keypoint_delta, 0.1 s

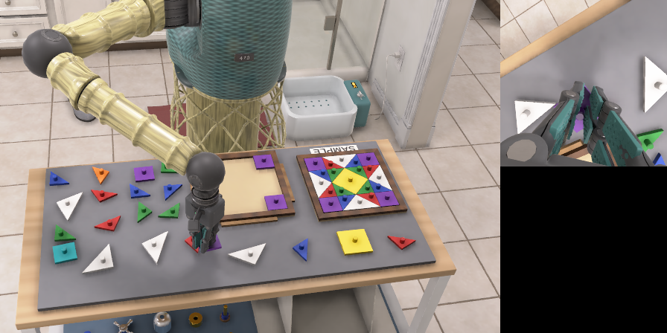R -43 1198 1005, 0 100 -2, -83 1 56, 12. Base. Camera 2124, 4 68 73, 100 -6 0

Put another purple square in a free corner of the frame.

R504498545491501509510500497 B500500500
